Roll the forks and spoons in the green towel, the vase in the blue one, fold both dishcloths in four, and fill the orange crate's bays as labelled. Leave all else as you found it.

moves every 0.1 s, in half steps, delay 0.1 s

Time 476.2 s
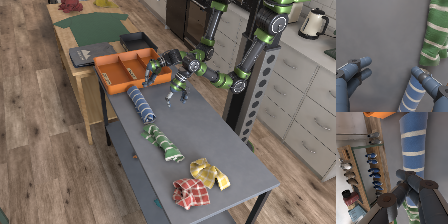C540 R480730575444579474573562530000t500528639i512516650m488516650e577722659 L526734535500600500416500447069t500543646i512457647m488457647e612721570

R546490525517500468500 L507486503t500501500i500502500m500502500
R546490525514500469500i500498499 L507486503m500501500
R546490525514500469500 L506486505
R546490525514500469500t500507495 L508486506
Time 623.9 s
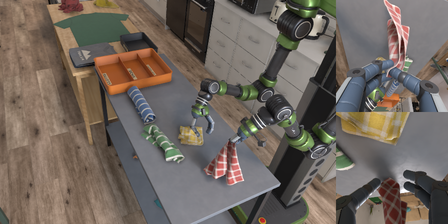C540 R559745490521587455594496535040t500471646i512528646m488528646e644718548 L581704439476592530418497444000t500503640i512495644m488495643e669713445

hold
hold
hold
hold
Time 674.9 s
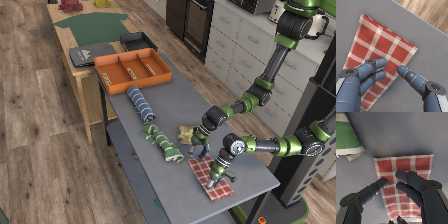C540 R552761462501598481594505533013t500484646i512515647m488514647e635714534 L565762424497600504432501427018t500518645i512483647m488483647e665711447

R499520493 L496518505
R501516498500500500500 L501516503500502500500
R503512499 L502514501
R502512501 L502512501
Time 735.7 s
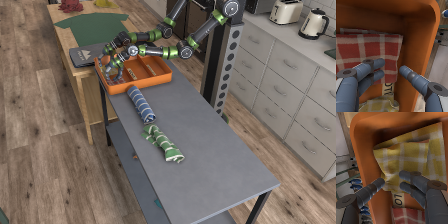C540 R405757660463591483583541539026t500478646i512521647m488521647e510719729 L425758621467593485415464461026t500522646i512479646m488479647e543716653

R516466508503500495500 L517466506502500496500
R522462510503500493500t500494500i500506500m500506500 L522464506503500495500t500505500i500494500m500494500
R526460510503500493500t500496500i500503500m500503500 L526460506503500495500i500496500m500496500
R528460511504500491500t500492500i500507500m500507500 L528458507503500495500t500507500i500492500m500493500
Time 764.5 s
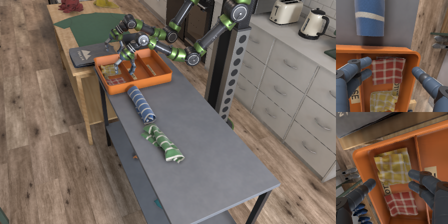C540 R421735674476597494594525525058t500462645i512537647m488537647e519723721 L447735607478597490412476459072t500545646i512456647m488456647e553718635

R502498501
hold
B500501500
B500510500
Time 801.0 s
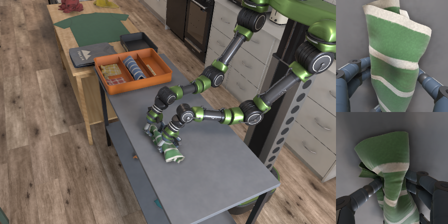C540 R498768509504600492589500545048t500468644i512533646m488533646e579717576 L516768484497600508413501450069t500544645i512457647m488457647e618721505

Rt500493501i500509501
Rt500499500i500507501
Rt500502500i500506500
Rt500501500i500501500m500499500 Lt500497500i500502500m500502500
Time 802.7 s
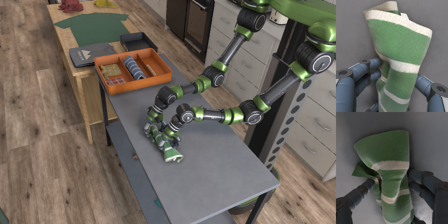C540 R499768510504600492589500545059t500462646i512539646m488537647e580717577 L516768484497600508413501450035t500526645i512473646m488474646e618721505

Rt500522494i500480496m500482496 Lt500508500m500493500
Rt500513497i500487498m500488498 Li500495500
Rt500501501i500496501m500496501
Rt500496503i500500502m500500502
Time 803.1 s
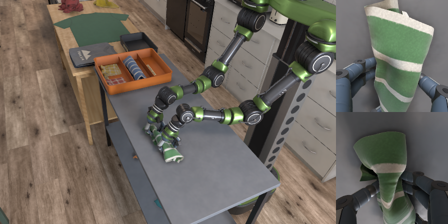C540 R499768510504600492589500545025t500480641i512522644m488522644e580717577 L516768484497600508413501450055t500536645i512465647m488465647e618721505

Li500501500
Rt500495502i500502501m500503501 Lt500490499i500508499m500508499
Rt500492502i500507501m500507501 Lt500479495i500516497m500516497
Rt500490501i500509500m500510500 Lt500472491i500522495m500522495
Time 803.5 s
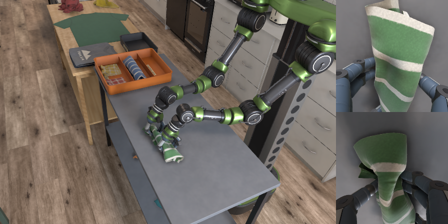C540 R499768510503600492589501545030t500476644i512523646m488523646e580717577 L516768484497600508413501450053t500535645i512466646m488466646e618721505

Rt500491501i500508500m500509500 Lt500481494i500517496m500516496
Ri500508500 Lt500492499i500510499m500509499
Rt500497500i500506501 Lt500498501i500505500m500505500
Rt500498500i500505501 Lt500501502i500502501m500501501
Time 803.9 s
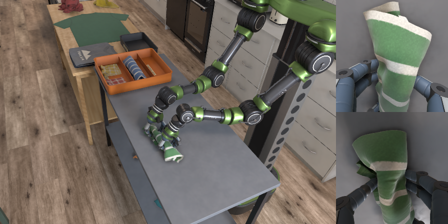C540 R499768510504600492589500545049t500466646i512531646m488532646e580717577 L516768484497600508413501450026t500520642i512477645m488477645e618721505

Rt500502500i500499501m500498500 Lt500501501
R504500502t500508498i500495499m500494499 Lt500502501i500500501m500499500
Rt500519495i500487497m500487497 Lt500506501i500496500m500496500
Rt500527491i500478495m500480495 Lt500508501i500494500m500493500
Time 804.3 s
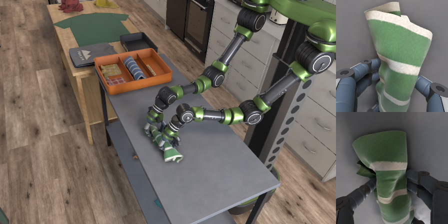C540 R499768510504600492589500545048t500468645i512533646m488531646e580717577 L516768484497600508413501450030t500523644i512476646m488477646e618721505

Rt500519494i500483496 Lt500508501i500494500m500494501
Rt500508499i500491499m500492499 Lt500505501
Rt500504500i500495500m500496500 Lt500502500
Rt500502501i500496501m500498501 Lm500501500
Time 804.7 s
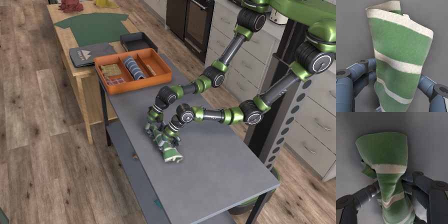C540 R499768510503600492589501545024t500481642i512522644m488520644e580717577 L516768484497600508413501450044t500531645i512470646m488470647e618721505

Rt500500501i500499501m500500501 L500500500t500490498i500508499m500508498
Rt500495502i500503501m500504501 Lt500480494i500515496m500516496
Rt500492502i500505501m500507501 Lt500473490i500521494m500521494
Rt500491502i500505501m500507501 Lt500481494i500516496m500516496
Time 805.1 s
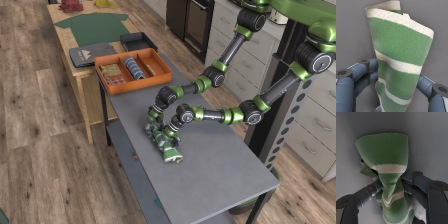C540 R499768510503600492589500545026t500479644i512523646m488522646e580717577 L516768484497600508413501450033t500525644i512475646m488475646e618721505

Rt500493501i500504501m500504501 Lt500490498i500509499m500510498
Rt500499500i500501500m500500501 L502500501t500494499i500506499m500508498
R504500502t500507498i500495499m500495499 Lt500497500i500503500m500505499
Rt500509498i500494499m500494499 Lt500502502i500499501m500500501
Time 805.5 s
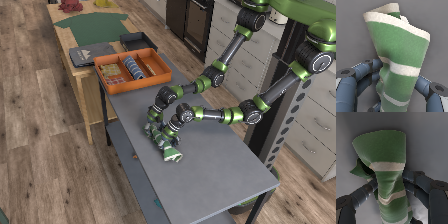C540 R499768510503600492589500545039t500471645i512526646m488527647e580717577 L516768484496600508413501450025t500521643i512479645m488478646e618721504

Rm500495498 Lt500498500i500502500m500503499
Rt500504500i500497500m500498500 Lt500496499i500503499m500504499
R504500502t500504500i500496500m500498500 Lt500494499i500505499m500506499
Rt500505499i500495499m500497500 Lt500493499i500505499m500506499
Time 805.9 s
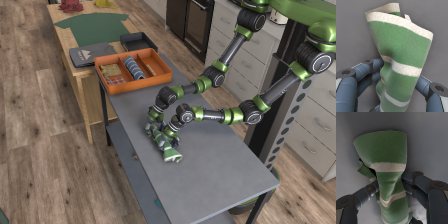C540 R499768510504600492589500545028t500478644i512523646m488522645e580717577 L516768484497600508413501450027t500522644i512479646m488477646e618721504

R505500504t500506498i500494498m500496499 Lt500493498i500506499m500507498
Rt500508498i500493498m500495499 L500500500t500491497i500507498m500508498
Rt500508498m500495499 Lt500490497i500508498m500509498
Rt500509498i500492499 Lt500490497m500510498
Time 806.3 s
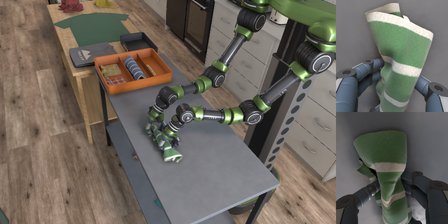C540 R500768510503600492589500545026t500479644i512522646m488520645e581718577 L516768484497600508413501450025t500521645i512480646m488478646e618721504

R502500501t500510497i500491498m500495499 Lt500489497i500508498
Rt500510497i500490498m500494499 Lt500489496i500509497m500511497
Rt500511496i500489497m500493498 L502502501t500488496i500510497m500512496
Rt500512496i500488497m500492498 Lt500493498i500506499m500509498
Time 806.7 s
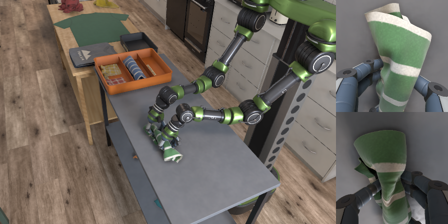C540 R500768510503600492589501545024t500480644i512522646m488519646e581718577 L516768484497600508413501450024t500520644i512480646m488478647e618721504

Rt500513495m500492497 Lt500497500i500503500m500505499
Rt500514495i500487496m500491497
Rt500514495i500487496m500491497 Lt500496499i500504499m500506499
Rt500515495i500486496m500491497 Lt500494498i500505498
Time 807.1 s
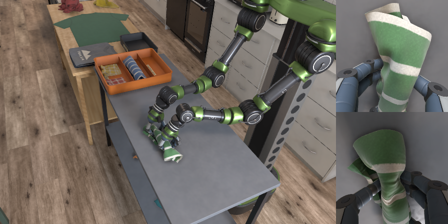C540 R500768510503600492589501545022t500480644i512521646m488518645e581718577 L516768484497600508413501450025t500521645i512480647m488478646e618721504

Rm500490497 Lm500508498
Rt500516494i500485495 Lt500493498i500506498
Rt500517493m500489496 Lt500492498i500506498m500509498
Rt500517493i500486495m500489496 Lt500494498i500505499m500507499
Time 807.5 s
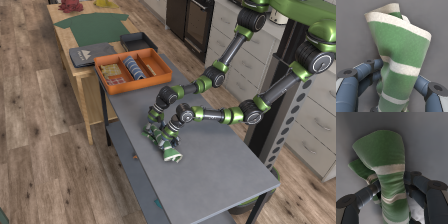C540 R500768510503600492589501545018t500483643i512519646m488516645e581718577 L516767484496600508413501450024t500521645i512481646m488478646e618721504

Rt500514495i500487496m500490497 Lt500496499i500501500m500505500
Rt500514495
Rt500514494i500486495m500489496
Rt500516493i500485494m500488495
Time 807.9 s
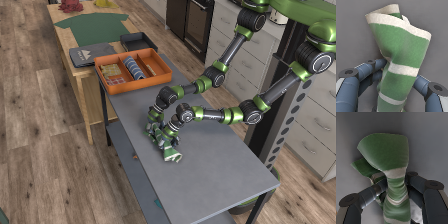C540 R500768510503600492589501545008t500489642i512514645m488512644e581718577 L515767484496600508413501450023t500521645i512483646m488478646e617720504

Rt500517492i500484494m500487495
Ri500483493
Rt500518491m500486494
Ri500483493
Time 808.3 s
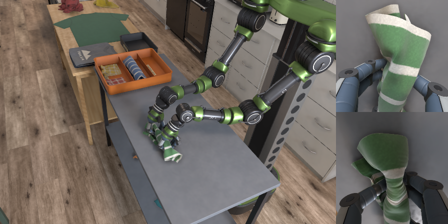C540 R500768510503600492589501545007t500489642i512514645m488511644e581718577 L515767484496600508413501450023t500521645i512483646m488478646e617720504

Rt500519491
Lt500495498i500502499m500506499
Lt500494498m500507499
Ri500482493m500486494 Lt500493498i500503499m500508499
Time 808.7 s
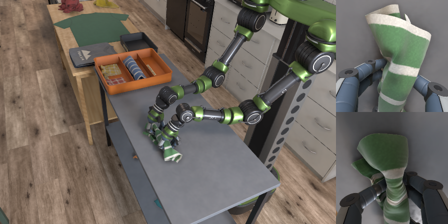C540 R500768510503600492589501545007t500489642i512514645m488511644e581718577 L516767484496600508413501450023t500521645i512483646m488478646e617720504

Lt500492498i500503499
Lt500493498
Ri500482492 Lt500497499i500501500m500505499
Rm500485494
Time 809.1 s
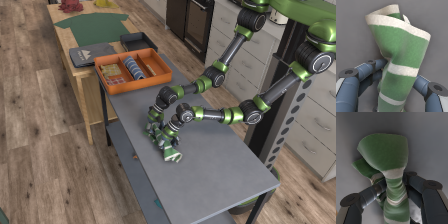C540 R500768510503600492589501545006t500489642i512514646m488511645e581718577 L516767484496600508413501450022t500520644i512484645m488478646e617720504

R503496499 L504504502
R503492499 L502500501t500495499m500506499
R503490499m500485493 L502496501t500494499
R504488502t500520490i500482492 L502492501t500493498i500502499m500507499
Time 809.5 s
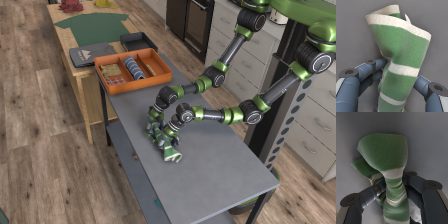C540 R500768510503600492589500545006t500489642i512513646m488511645e581718577 L516767484497600508413501450023t500521645i512484645m488478646e618721504

R504486502 L502490501t500493498i500503499m500508499
R504484502 L502486501t500493498i500504499m500509498
R504480502 L500482500t500492497i500505499m500510498
R504478502500502500500 L500478500499502502500t500491497
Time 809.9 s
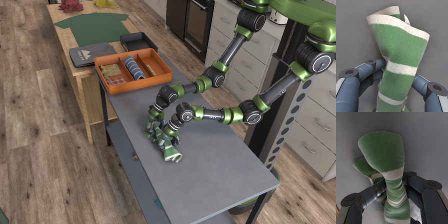C540 R500766510504600492589500545005t500490642i512513646m488511645e581718577 L516766484497600508413501450020t500519644i512484645m488479646e617721504

R505476503 L500476500t500490496i500506498m500511497
R505474503 L501474503t500489496i500506498m500511497
R505474503500502500500 L499474502500502500500t500489496i500507498m500511497
R505474503 L499472502t500489496i500507498m500512497
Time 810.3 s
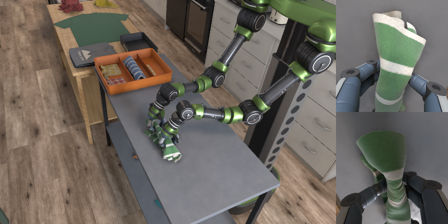C540 R500762510503600492590500544005t500490643i512513645m488510644e581718577 L516762483497600508413501451016t500516644i512486645m488481646e617720504

R505474503500504500500 L500474500500504500500t500489495i500508497m500512496
R505476503 L502476501t500488495i500509497m500513496
R505482503 L502482501t500487495m500513496
Lt500486495i500509497m500514496
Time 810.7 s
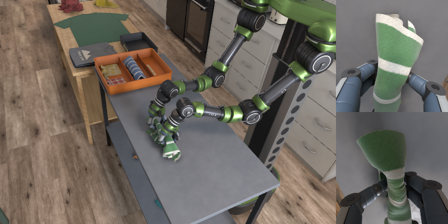C540 R501758511503600492591500542005t500489643i512513645m488510644e581718577 L515758484497600508412501453013t500515643i512487645m488483646e616719504

Lt500487495
Ri500482492 Lt500487495i500511496m500512496
Lt500486494i500512495m500513495
Li500513495m500514495
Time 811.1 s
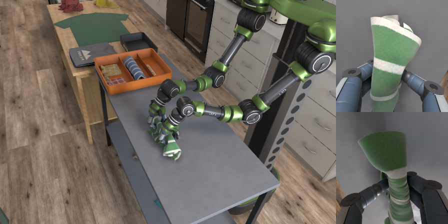C540 R501757511503600492591500542005t500489643i512513645m488509644e581718577 L515757484497600508412501453008t500512643i512487645m488486645e616719504

Lt500485493i500514495
Lt500484492i500514494m500515494
Lt500483491i500514494m500516494
Lt500482490i500515493
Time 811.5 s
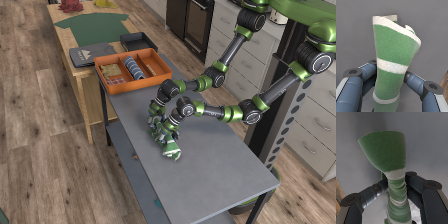C540 R501757511503600492591500542005t500489643i512513645m488509644e581718577 L515757484497600508412501453007t500512643i512489645m488487645e616719504

Lt500481490m500516494
Lt500480490i500516493m500517494
Lt500480489m500518493
hold
hold
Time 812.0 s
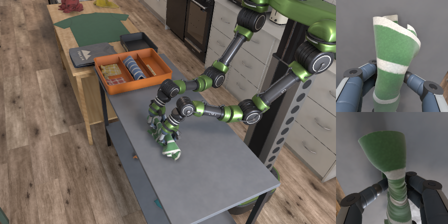C540 R501757511503600492591500542005t500489643i512513645m488509644e581718577 L515757484497600508412501453006t500511643i512489645m488487645e616719504

hold
hold
R502496501
hold
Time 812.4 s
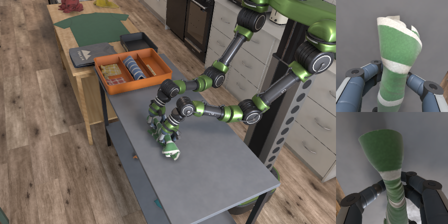C540 R501757511503600492591500542005t500489643i512513645m488509644e581718577 L515757484497600509412501453004t500511643i512493644m488487645e616719504

hold
hold
hold
hold
